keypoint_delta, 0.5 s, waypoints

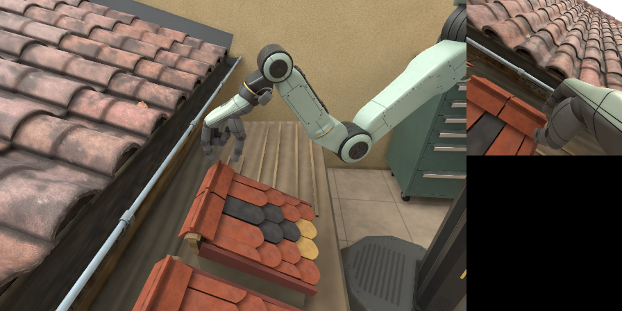R -64 369 558, -8 99 -14, -98 -5 18, 25, tips 19 25 148, 20 87 150, 8 53 89, -13 48 79. Base. Camera 1468, -6 55 83, 99 10 0

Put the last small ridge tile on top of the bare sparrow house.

R582517564502511538443488525t500478500i499521500m500500500r500500500 B500500500
